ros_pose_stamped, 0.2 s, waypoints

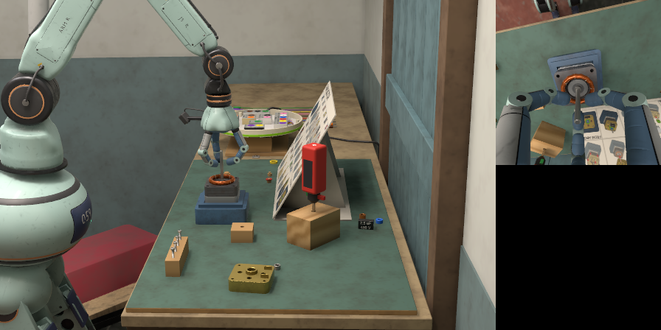R 422 61 146, 0 0 -100, 64 76 0, 25, tips 0 -22 133, 17 10 132, -17 10 132. Base. Camera 614 -1718 693, -7 95 -29, 100 6 -2
pose: {position: {x: 0.4222, y: 0.0615, z: 0.1455}, orientation: {x: 0.343, y: 0.939, z: -0.002, w: 0.002}}
gripper: {position: 0.0248}
thumb: {thumb_x: 0.0000, thumb_y: -0.0219, thumb_z: 0.1328}
index: {index_x: 0.0167, index_y: 0.0095, index_z: 0.1321}
middle: {middle_x: -0.0174, middle_y: 0.0099, middle_z: 0.1324}
base: {forward: 0.0000, left: 0.0000, turn_left: 0.000}

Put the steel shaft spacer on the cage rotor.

pose: {position: {x: 0.4227, y: 0.0590, z: 0.1768}, orientation: {x: 0.345, y: 0.939, z: -0.001, w: 0.003}}
gripper: {position: 0.0285}
thumb: {thumb_x: 0.0000, thumb_y: -0.0224, thumb_z: 0.1328}
index: {index_x: 0.0198, index_y: 0.0114, index_z: 0.1325}
middle: {middle_x: -0.0193, middle_y: 0.0109, middle_z: 0.1327}
base: {forward: 0.0000, left: 0.0001, turn_left: 0.000}
